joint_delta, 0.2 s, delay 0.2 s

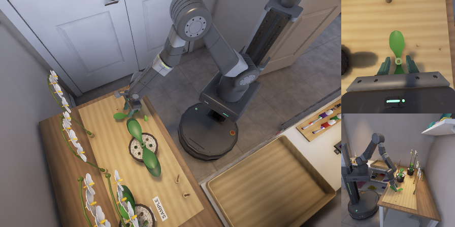R joints 37 51 87 23 17 145, 508 -376 59, 42 -17 -89, -38 -93 0, 44. Torso joints 489. Base. Camera 708 57 874, -37 -26 -89, -62 79 2

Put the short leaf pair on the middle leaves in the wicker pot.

R503534489542482455460 B500500500
